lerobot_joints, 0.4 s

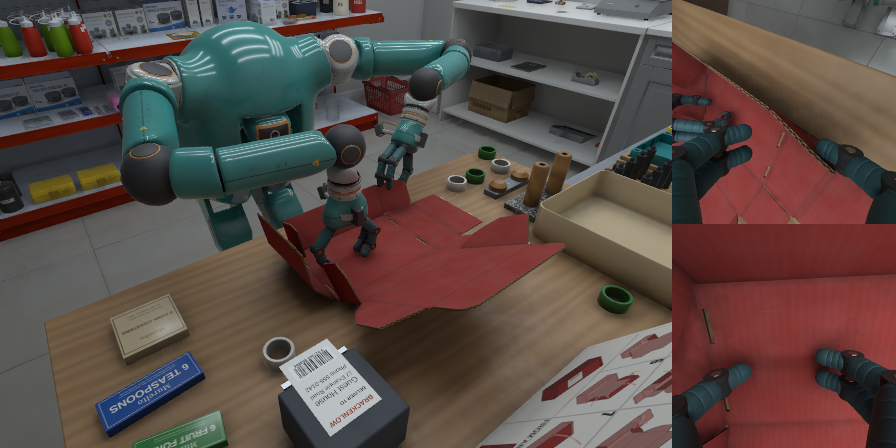R joints 105 45 -68 95 84 -93 -18, 516 -53 811, 2 0 -100, -1 100 0, 60, tips 0 -39 137, 12 37 138, -12 37 138. L joints 70 86 -38 134 92 -58 -4, 426 142 861, 20 -53 -83, -29 78 -56, 60, tips 0 39 137, 12 -38 138, -12 -38 139. Torso joints 366. Base. Camera 1023 -424 1335, -67 47 -58, 58 82 -2
{"right_j1.pos": 104.7, "right_j2.pos": 44.5, "right_j3.pos": -67.6, "right_j4.pos": 95.4, "right_j5.pos": 83.8, "right_j6.pos": -92.6, "right_j7.pos": -17.7, "right_grip.pos": 47, "right_thumb_x.pos": 0.0, "right_thumb_y.pos": -39.5, "right_thumb_z.pos": 136.6, "right_index_x.pos": 11.5, "right_index_y.pos": 37.3, "right_index_z.pos": 137.7, "right_middle_x.pos": -11.5, "right_middle_y.pos": 37.4, "right_middle_z.pos": 138.0, "left_j1.pos": 69.9, "left_j2.pos": 85.6, "left_j3.pos": -38.1, "left_j4.pos": 134.0, "left_j5.pos": 92.0, "left_j6.pos": -57.6, "left_j7.pos": -4.2, "left_grip.pos": 47, "left_thumb_x.pos": 0.0, "left_thumb_y.pos": 39.1, "left_thumb_z.pos": 136.9, "left_index_x.pos": 11.5, "left_index_y.pos": -37.7, "left_index_z.pos": 138.2, "left_middle_x.pos": -11.5, "left_middle_y.pos": -37.9, "left_middle_z.pos": 138.5, "t1.pos": 365.9, "forward.pos": 0.0, "left.pos": 0.0, "turn_left.pos": 0.0}

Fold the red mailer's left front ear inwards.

{"right_j1.pos": 103.5, "right_j2.pos": 44.4, "right_j3.pos": -68.2, "right_j4.pos": 95.1, "right_j5.pos": 83.0, "right_j6.pos": -91.3, "right_j7.pos": -18.0, "right_grip.pos": 46, "right_thumb_x.pos": 0.0, "right_thumb_y.pos": -36.6, "right_thumb_z.pos": 138.5, "right_index_x.pos": 11.5, "right_index_y.pos": 39.2, "right_index_z.pos": 139.5, "right_middle_x.pos": -11.5, "right_middle_y.pos": 37.8, "right_middle_z.pos": 138.1, "left_j1.pos": 80.8, "left_j2.pos": 73.4, "left_j3.pos": -40.2, "left_j4.pos": 121.3, "left_j5.pos": 97.4, "left_j6.pos": -68.3, "left_j7.pos": -14.4, "left_grip.pos": 47, "left_thumb_x.pos": 0.0, "left_thumb_y.pos": 39.0, "left_thumb_z.pos": 136.8, "left_index_x.pos": 11.5, "left_index_y.pos": -37.8, "left_index_z.pos": 138.1, "left_middle_x.pos": -11.5, "left_middle_y.pos": -38.0, "left_middle_z.pos": 138.4, "t1.pos": 365.4, "forward.pos": 0.1, "left.pos": 0.0, "turn_left.pos": 0.0}
